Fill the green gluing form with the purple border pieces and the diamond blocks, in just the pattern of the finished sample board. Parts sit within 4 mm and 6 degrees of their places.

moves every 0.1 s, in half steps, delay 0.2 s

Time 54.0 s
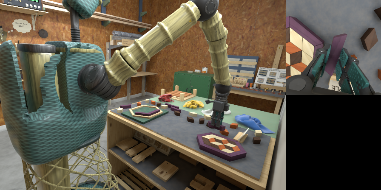C516 R620604478500600500571500570023e558454430

R499498498
hold
hold
hold
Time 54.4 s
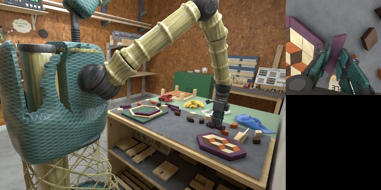C516 R620604477500600500571500570023e558454430

R494488505500502500500
R483478515
R460474537500502500500
R438478561498504501500e473470544
R421486580498506501500e467470565
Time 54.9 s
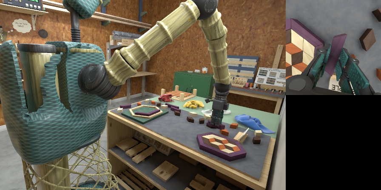C516 R618601479500600500572500570023e555450432

R411494587500508500500e464472577
R406500590500510500500e460474584
R407500592501510502500e458478583
R405500593501510502500e456482583
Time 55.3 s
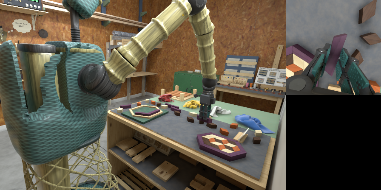C516 R598599499501600499576500565023e547444449

R407500592501510502500e452484581
R407498592500512500500e451486582
R405500593500512500500
R406498594503510501500
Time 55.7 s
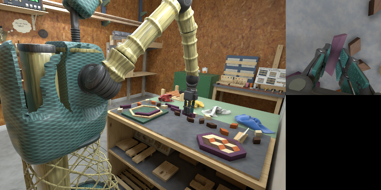C516 R580599517500600499580500560023e536440468

R407500592503510501500
R407500592501510502500e439498572
R407500592500510500500e440502569
R407500592500510500500
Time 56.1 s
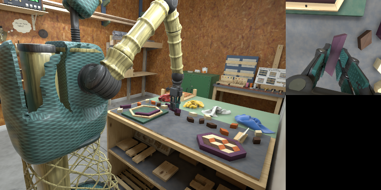C516 R560599537500600500585500553023e522439486

R407500589501510502500
R416504583503508501500
R430508571e456512548
R452512548501502502500e476514534
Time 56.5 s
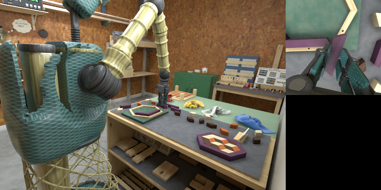C516 R538599559500600499589500546023e507440501

R474514528501502502500e490512520
R490508511e500508509
R497502504e501502502
Re502500499
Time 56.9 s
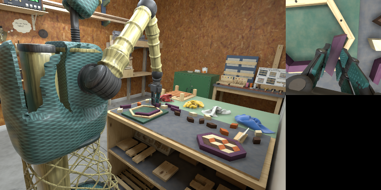C516 R531602566500600500590500545023e504443507

hold
hold
hold
R501500497
hold
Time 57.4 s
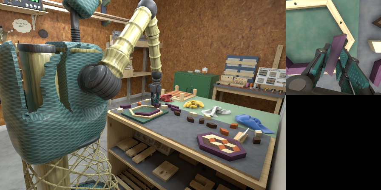C516 R531602566500600500589500545023e504443507

hold
hold
R503504496
R508508494
R506518495
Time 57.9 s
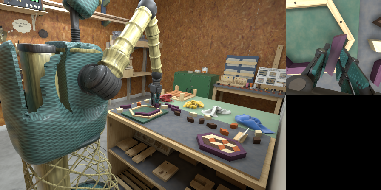C516 R531602566500600500589500545023e504443507

R502526499
R500534500
R502532499499504498500
R510522497502514499500
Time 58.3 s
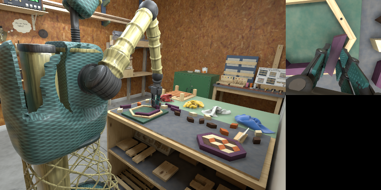C516 R532607565500600500589500545023e506446510

R518510496502522499500e508508503
R518502496500520500500
R512502497500514500515
R506502499500508500509
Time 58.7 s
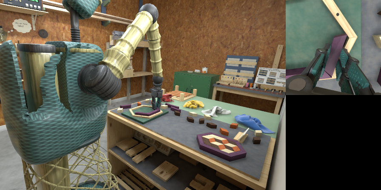C516 R535611564500600500594500534023e507449511

hold
R500502500499500498500
R500498500
R500484500
